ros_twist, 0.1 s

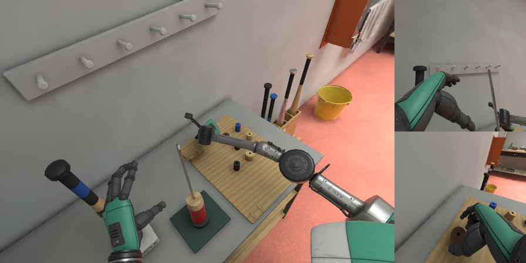R 826 -202 74, 53 11 -84, 18 -98 -1, 45, tips 16 5 124, 15 88 126, 6 43 74, -10 40 66, -22 39 59. L 541 162 412, 55 -71 -44, -66 -5 -75, 96, tips 15 12 123, 21 -106 124, 4 -106 125, -13 -107 122, -28 -104 102. Base. Camera 265 175 839, 57 -35 -75, -63 -77 -11

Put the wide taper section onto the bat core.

right_twist: {linear: {x: -0.012, y: 0.001, z: -0.085}, angular: {x: 0.00, y: 0.00, z: 0.00}}
right_gripper: {position: 0.040}
right_thumb: {thumb_x: -0.010, thumb_y: 0.044, thumb_z: 0.000}
right_index: {index_x: -0.001, index_y: -0.037, index_z: 0.001}
right_middle: {middle_x: 0.000, middle_y: 0.000, middle_z: 0.000}
right_ring: {ring_x: 0.000, ring_y: 0.000, ring_z: 0.000}
right_little: {little_x: 0.000, little_y: 0.000, little_z: 0.000}
left_twist: {linear: {x: 0.000, y: 0.000, z: 0.000}, angular: {x: 0.00, y: 0.00, z: 0.00}}
left_gripper: {position: 0.096}
left_thumb: {thumb_x: 0.000, thumb_y: 0.000, thumb_z: 0.000}
left_index: {index_x: 0.000, index_y: 0.000, index_z: 0.000}
left_middle: {middle_x: 0.000, middle_y: 0.000, middle_z: 0.000}
left_ring: {ring_x: 0.000, ring_y: 0.000, ring_z: 0.000}
left_little: {little_x: 0.000, little_y: 0.000, little_z: 0.000}
cmd_vel: {linear: {x: 0.000, y: 0.000}, angular: {z: 0.00}}
